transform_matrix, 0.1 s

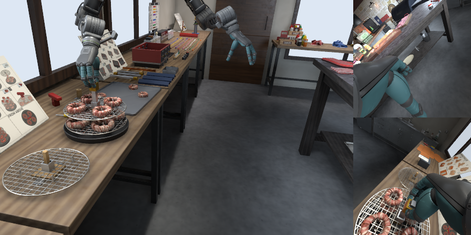R 197 -547 1057, 11 4 -99, 33 -94 0, 21, tips 14 28 124, 23 64 125, 6 65 125, -10 43 55. L 562 45 1103, 0 0 -100, -100 0 0, 96, tips 15 12 123, 21 -106 124, 4 -106 125, -13 -107 122. Base. Camera 951 -1216 1368, -45 79 -42, 85 52 5
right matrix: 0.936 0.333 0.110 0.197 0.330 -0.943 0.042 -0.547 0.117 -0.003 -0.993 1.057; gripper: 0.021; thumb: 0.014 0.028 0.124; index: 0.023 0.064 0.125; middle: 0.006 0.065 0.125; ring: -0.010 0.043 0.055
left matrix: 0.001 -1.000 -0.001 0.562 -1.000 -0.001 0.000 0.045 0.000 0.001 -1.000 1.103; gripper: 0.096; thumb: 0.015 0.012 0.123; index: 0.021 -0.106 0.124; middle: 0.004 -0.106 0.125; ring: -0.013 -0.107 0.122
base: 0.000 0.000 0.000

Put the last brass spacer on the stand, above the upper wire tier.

right matrix: 0.936 0.334 0.111 0.196 0.331 -0.943 0.041 -0.547 0.118 -0.001 -0.993 1.020; gripper: 0.006; thumb: 0.016 0.045 0.119; index: 0.022 0.055 0.123; middle: 0.006 0.058 0.122; ring: -0.010 0.042 0.056
left matrix: 0.001 -1.000 -0.001 0.562 -1.000 -0.001 0.001 0.044 -0.001 0.001 -1.000 1.103
